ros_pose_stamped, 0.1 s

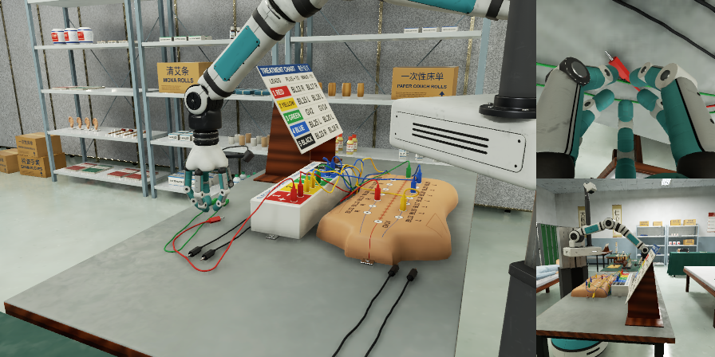R 550 451 52, 0 0 -100, -29 96 0, 29, tips 0 -26 147, 20 -7 147, 13 17 147, -12 17 147, -20 -7 146. Base. Camera -447 630 395, 91 -30 -27, -32 -95 -1
pose: {position: {x: 0.5504, y: 0.4511, z: 0.0518}, orientation: {x: 0.147, y: -0.989, z: 0.001, w: 0.001}}
gripper: {position: 0.0293}
thumb: {thumb_x: 0.0000, thumb_y: -0.0258, thumb_z: 0.1470}
index: {index_x: 0.0196, index_y: -0.0065, index_z: 0.1466}
middle: {middle_x: 0.0126, middle_y: 0.0171, middle_z: 0.1465}
ring: {ring_x: -0.0123, ring_y: 0.0169, ring_z: 0.1470}
little: {little_x: -0.0202, little_y: -0.0068, little_z: 0.1462}
base: {forward: 0.0000, left: 0.0000, turn_left: 0.000}

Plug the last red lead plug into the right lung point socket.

pose: {position: {x: 0.5503, y: 0.4510, z: 0.0518}, orientation: {x: 0.147, y: -0.989, z: 0.001, w: 0.001}}
gripper: {position: 0.0358}
thumb: {thumb_x: 0.0000, thumb_y: -0.0381, thumb_z: 0.1463}
index: {index_x: 0.0201, index_y: -0.0065, index_z: 0.1467}
middle: {middle_x: 0.0125, middle_y: 0.0173, middle_z: 0.1468}
ring: {ring_x: -0.0123, ring_y: 0.0167, ring_z: 0.1470}
little: {little_x: -0.0200, little_y: -0.0067, little_z: 0.1461}
base: {forward: -0.0001, left: 0.0001, turn_left: 0.000}
